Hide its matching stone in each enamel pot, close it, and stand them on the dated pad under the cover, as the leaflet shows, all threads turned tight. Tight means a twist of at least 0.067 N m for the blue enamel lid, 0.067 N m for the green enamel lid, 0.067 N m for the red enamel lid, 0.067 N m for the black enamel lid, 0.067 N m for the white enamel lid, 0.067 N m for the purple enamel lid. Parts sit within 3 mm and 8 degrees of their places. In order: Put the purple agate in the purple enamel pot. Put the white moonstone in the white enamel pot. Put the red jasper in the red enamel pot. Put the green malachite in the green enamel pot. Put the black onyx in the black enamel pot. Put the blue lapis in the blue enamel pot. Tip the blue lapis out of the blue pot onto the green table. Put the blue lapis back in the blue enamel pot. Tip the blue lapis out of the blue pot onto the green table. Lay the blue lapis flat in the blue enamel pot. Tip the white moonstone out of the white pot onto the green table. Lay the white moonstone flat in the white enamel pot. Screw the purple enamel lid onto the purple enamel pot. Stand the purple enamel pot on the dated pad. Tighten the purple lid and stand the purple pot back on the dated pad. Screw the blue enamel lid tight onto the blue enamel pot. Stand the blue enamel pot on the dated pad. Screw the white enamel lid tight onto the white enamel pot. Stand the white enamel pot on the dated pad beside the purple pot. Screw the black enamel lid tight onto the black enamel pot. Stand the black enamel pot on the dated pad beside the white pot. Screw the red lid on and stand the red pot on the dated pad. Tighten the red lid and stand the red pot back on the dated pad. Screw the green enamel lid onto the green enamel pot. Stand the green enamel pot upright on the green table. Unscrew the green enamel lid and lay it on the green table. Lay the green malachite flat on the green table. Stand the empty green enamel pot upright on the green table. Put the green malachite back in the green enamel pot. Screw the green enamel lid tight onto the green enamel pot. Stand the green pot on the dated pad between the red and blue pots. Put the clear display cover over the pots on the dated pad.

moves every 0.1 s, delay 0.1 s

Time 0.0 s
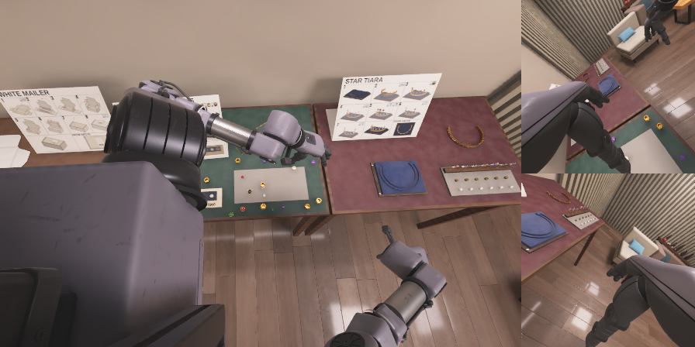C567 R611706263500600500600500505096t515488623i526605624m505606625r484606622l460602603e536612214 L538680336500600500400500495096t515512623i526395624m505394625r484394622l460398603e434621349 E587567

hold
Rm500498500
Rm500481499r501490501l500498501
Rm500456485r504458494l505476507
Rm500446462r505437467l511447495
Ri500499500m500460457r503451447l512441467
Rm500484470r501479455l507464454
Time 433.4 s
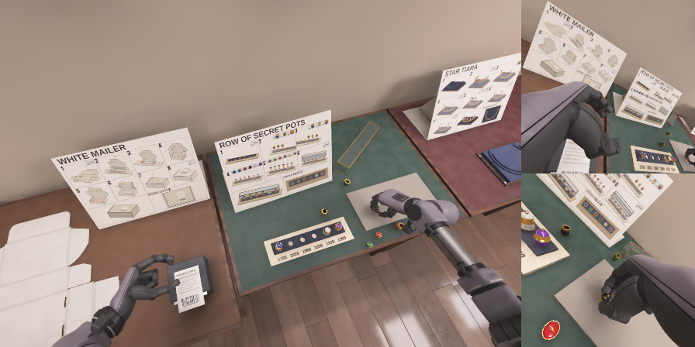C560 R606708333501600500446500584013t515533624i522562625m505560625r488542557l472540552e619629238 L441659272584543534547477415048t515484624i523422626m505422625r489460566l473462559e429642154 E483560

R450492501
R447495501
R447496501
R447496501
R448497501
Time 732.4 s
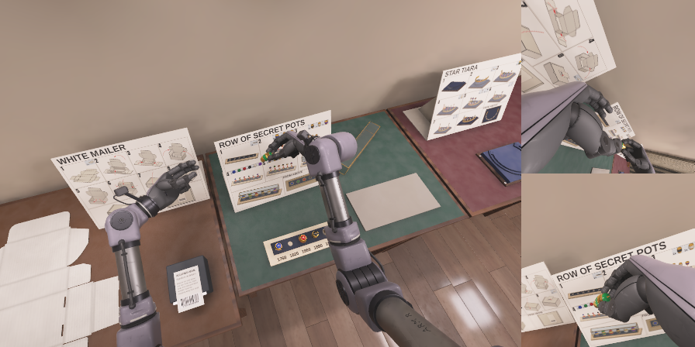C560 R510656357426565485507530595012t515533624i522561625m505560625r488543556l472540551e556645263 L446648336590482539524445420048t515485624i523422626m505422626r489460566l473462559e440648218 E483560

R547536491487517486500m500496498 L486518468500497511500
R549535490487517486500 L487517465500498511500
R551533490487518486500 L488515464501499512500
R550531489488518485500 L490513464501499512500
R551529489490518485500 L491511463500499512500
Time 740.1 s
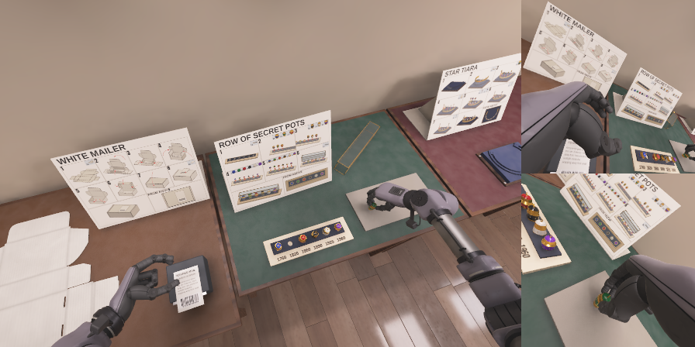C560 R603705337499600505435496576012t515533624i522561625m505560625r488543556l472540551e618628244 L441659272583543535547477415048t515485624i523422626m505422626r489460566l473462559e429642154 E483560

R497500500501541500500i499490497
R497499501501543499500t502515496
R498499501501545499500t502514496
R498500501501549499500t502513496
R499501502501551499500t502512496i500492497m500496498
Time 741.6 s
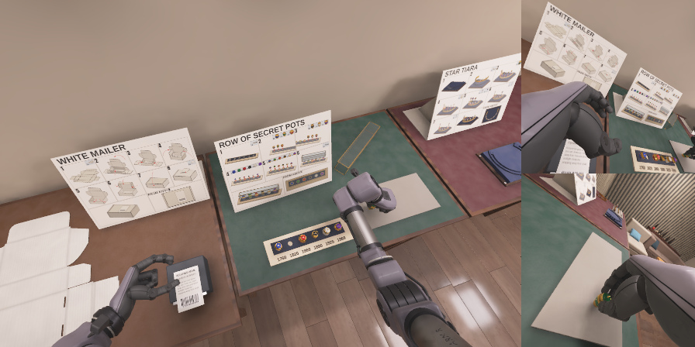C560 R602705338505600498600495507012t515533625i522561625m505560625r488543556l472540551e574646255 L441659272583543535547477415048t515485624i523422626m505422626r489460566l473462559e429642154 E483560

Rt501506498i500495498m500499499
Rt501507498m500498499r500500501
Rt501510497i500493498m500497499
Rt502513497i500492498m500496499
Rt502513496
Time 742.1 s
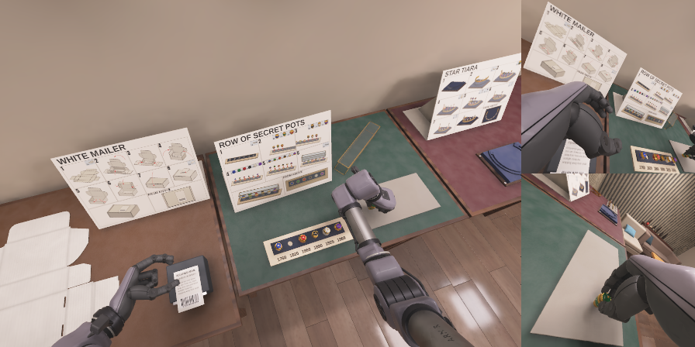C560 R602705338506600497600495505012t515533624i522561625m505560625r488543556l472540551e574646256 L441659272583543535547477415048t515485624i523422626m505422626r489460566l473462559e429642154 E483560

Rr500500499
Rt501511496m500496498
Rt501509497
Ri500493498
R499501500499500500500m500497499
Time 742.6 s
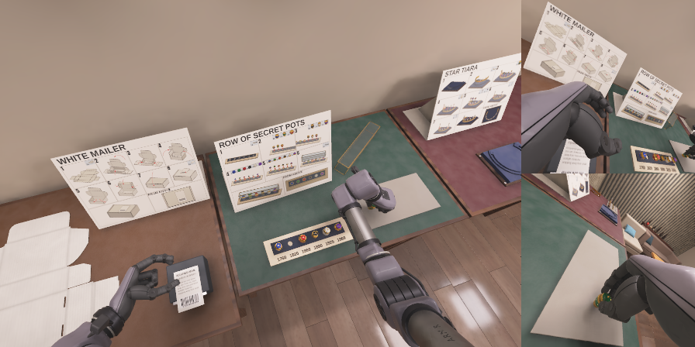C560 R602705338506600497600495505012t515533624i522561625m505560625r488543556l472540551e574646256 L441659272583543535547477415048t515485624i523422626m505422626r489460566l473462559e429642154 E483560

R499503501498501500500
R499505501
R500505501
R500505499
R501504499
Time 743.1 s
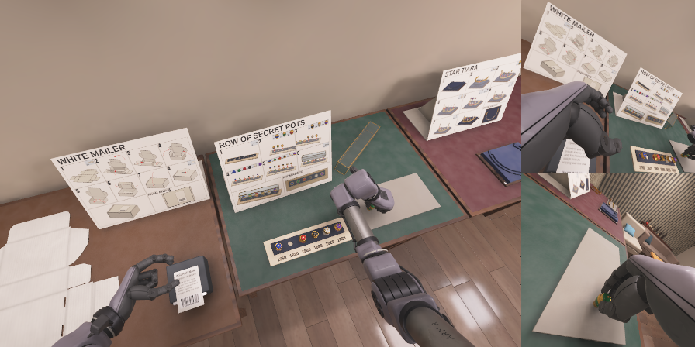C560 R602707338506600496600495505012t515533624i522561625m505560625r488543555l472540551e573646258 L441659272583543535547477415048t515485624i523422626m505422626r489460566l473462559e429642154 E483560

R500504499t502511497i500493497
R500504499t502513496i500492497m500495498
R500503499500496501500t503515495i499491497
R500503499500489501500t503518494i499490497m500493497
R499503498500480500500t503519494i499489497m500492497
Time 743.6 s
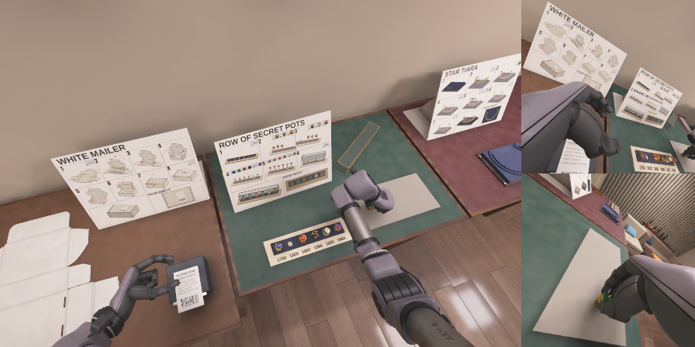C560 R602707338505600496600495508011t515534624i522560625m505560625r488543555l472540551e573646257 L441659272583543535547477415048t515485624i523422626m505422626r489460566l473462559e429642154 E483560

R499503498500473500500i499489496
R499503497500467500500
R499504497499462501500t502517494i499489496
R500504497499457501500t502516495i499490497m500493497
R500503497500453501500t502515495m500494497
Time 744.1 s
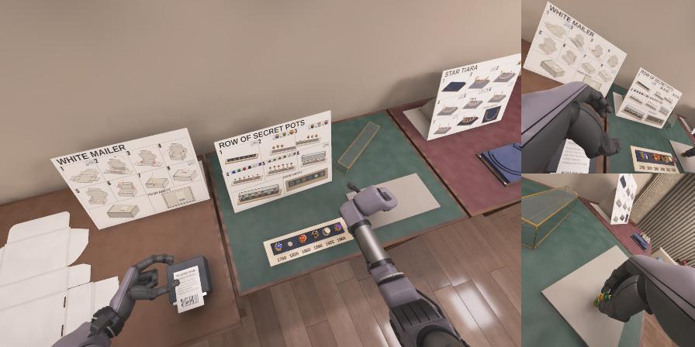C560 R602707338507600498581495558011t515534624i522560625m505560625r488543555l472540551e581649244 L441659272583543535547477415048t515485624i523422626m505422626r489460566l473462559e429642154 E483560

R500503496501451501500i499491497
R500504496500450501500t501514496
R501503496500449501500
R501503496500451501500
R502504496500453501500t502515495
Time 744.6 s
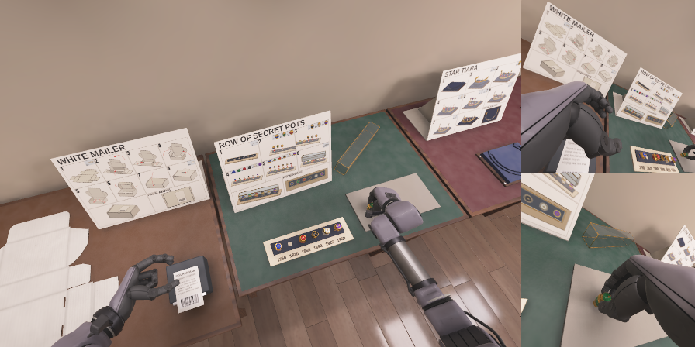C560 R602707338506600504508496600011t515534624i522560625m505560624r488543555l472540551e601643232 L441659272583543535547477415048t515485624i523422626m505422626r489460566l473462559e429642154 E483560

R502504497500455501500
R502504497500457501500
R501504498499457501500
R501503498499459501500t501516495i499490497
R500503498500462501500m500494498
